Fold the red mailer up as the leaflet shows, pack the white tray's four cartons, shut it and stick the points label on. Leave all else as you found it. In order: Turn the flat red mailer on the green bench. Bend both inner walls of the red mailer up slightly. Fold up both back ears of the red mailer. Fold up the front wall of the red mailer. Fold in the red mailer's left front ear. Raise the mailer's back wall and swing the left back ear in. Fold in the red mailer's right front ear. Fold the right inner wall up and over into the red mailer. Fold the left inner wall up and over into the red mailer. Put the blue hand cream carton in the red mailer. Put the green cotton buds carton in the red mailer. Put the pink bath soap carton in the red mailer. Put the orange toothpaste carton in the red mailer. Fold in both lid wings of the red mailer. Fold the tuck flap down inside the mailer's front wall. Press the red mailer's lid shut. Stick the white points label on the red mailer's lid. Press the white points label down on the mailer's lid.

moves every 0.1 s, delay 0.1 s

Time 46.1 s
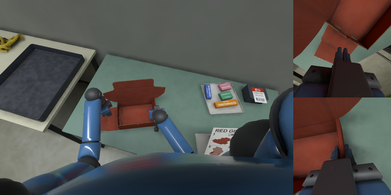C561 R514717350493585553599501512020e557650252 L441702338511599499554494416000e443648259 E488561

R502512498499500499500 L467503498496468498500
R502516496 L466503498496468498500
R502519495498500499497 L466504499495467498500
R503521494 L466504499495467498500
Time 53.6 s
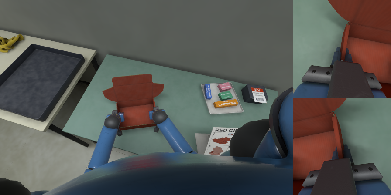C561 R514720351493586551599500513014e556650254 L453717345493583555599500513013e444650236 E488561

L502522495
L502518497
L502516498
L501516497
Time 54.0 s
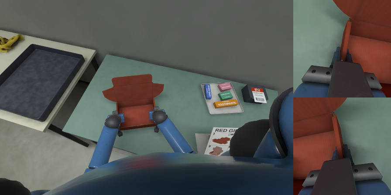C561 R514720350493586551599500513014e556650253 L453719343493585552599500514014e444650237 E488561

L501516497
hold
hold
hold
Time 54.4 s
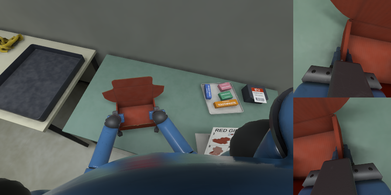C561 R514720350493586551599500513014e556650253 L453719343493585551599500514014e444650237 E488561

hold
R504515497 L501517497
R504517496 L501519496
hold
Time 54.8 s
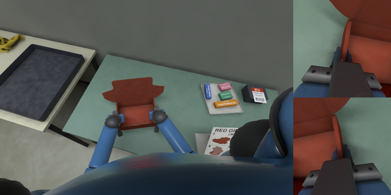C561 R514720350493586551599500513014e556650254 L453720343493586551599500514014e444651237 E488561

R504517496503500500492 L501518496502501500492
R503512497 L501513496
R502507498 L501507496
R501501499 L500501496
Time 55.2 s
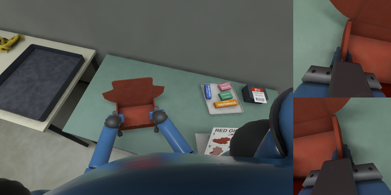C561 R514719349493586551599500513014e556650253 L453719343493586551599500514014e444650236 E488561

R500496500503499500500 L501496496502500500500
R503495503502497500504 L505495495502498500500
R507497505501495500500 L511496495501496500504
R515500509500492500500 L521499492501493500500
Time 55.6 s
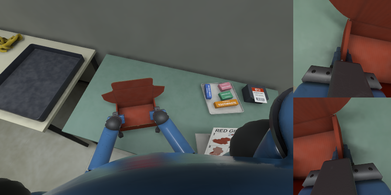C561 R515718349491585552599500517013e557650251 L454718340491585552599500517013e444650233 E488561

R521501513500489500500 L530500489500490500500
R524501515500487501500 L534500488500488500500
R523501515500488501521 L533499488500489499522
R517500511500491500500 L526499491500492499500
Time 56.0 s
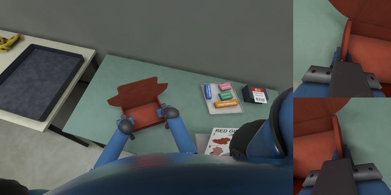C561 R524718355482585550594500534020e554650250 L466718335482585550594500534020e443650235 E488561

R511500506500494500500 L516501494500495500500
R505500502 L507500497500497500500
L502500499
R500500500
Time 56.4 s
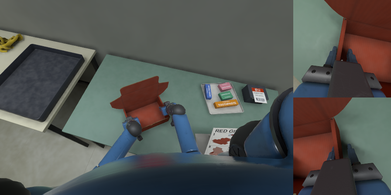C561 R528718357478585548591501541035e552650252 L472718333478585549591500541035e444650238 E488561

hold
hold
R500490500 L500491500
R500476500 L499478500
R500457499 L499462500
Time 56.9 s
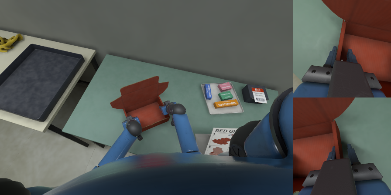C561 R528715357478585549591501540035e552650251 L472715333478585548591500541035e444650238 E488561

R502443499 L497450500500502500500
R514440497 L487451500500512499500
R525446495 L475459500500521498500
R524462495 L463475500500524499500
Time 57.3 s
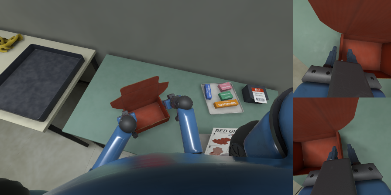C561 R532691356478585549591500540035e552649249 L468695333486585550596499529035e441650233 E488561

R518478496 L455489500501524499500
R512489497 L451498503502523499500
R506496499500500499500 L451502507503522500500
L452506512503523500500
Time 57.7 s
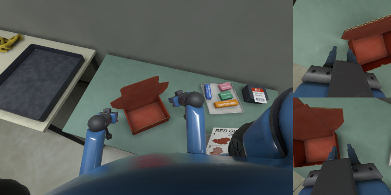C561 R539682355478585549591500541035e550649248 L449690334507584553600496494035e444649223 E488561

L452509519504524500500
L456509522504522500500
L468507518503516500500
L482504511502510500500
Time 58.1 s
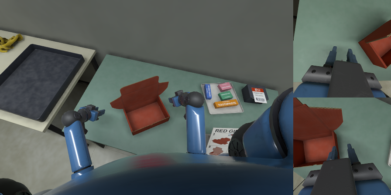C561 R539682355479585549591500541035e550649248 L429694341526581553592496461035e447650235 E488561

L493501504
L499499500500501500500
L501500499
hold
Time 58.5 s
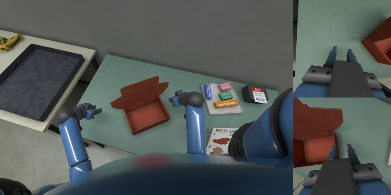C561 R539682355479585549591500541035e550649248 L426694343529580552589496455035e444650241 E488561

B499498501
B497493506
B492484513
B487474520
